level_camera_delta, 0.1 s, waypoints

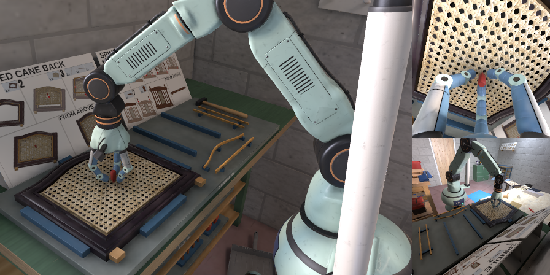R -193 516 693, 4 100 1, -86 3 51, 25, tips 0 -20 146, 18 10 147, -18 11 147. Base. Camera 586, 5 48 87, 100 -10 0

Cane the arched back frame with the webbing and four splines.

R500469500500500500499t500499500i499500500m500499500 B500500500
